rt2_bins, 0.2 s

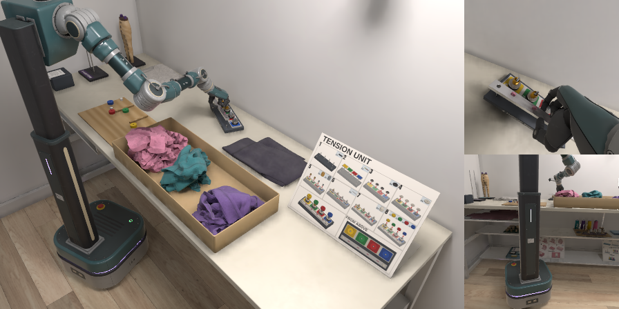R 495 -474 865, -1 1 -100, 75 -66 -1, 6, tips 18 32 106, 20 61 108, 6 45 63, -10 42 56, -22 42 51. Base. Camera -909 -1329 1827, 70 39 -60, 49 -87 0

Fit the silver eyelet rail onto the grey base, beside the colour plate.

0 128 127 117 128 128 128 255 128 128 128 128 128 128 128 128 128 128 128 128 128 128 128 128 128 128
